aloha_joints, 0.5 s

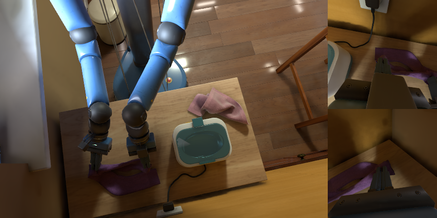R joints -3 5 92 -31 -48 -142, 635 -268 244, 76 -34 -56, -40 -91 0, 5. L joints -33 28 74 -23 -66 35, 665 -73 285, 67 -1 -74, -2 -100 0, 3. Torso joints 833. Base. Camera 678 -6 1151, -23 4 -97, 20 98 0
[-0.580, 0.487, 1.284, -0.401, -1.150, 0.613, 0.03, -0.059, 0.082, 1.605, -0.536, -0.838, -2.483, 0.05, 0.833, 0.000, 0.000, 0.000]

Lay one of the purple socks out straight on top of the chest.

[-0.638, 0.323, 1.417, -0.467, -1.167, 0.730, 0.01, -0.072, -0.013, 1.641, -0.536, -0.773, -2.480, 0.00, 0.833, 0.000, 0.000, 0.000]
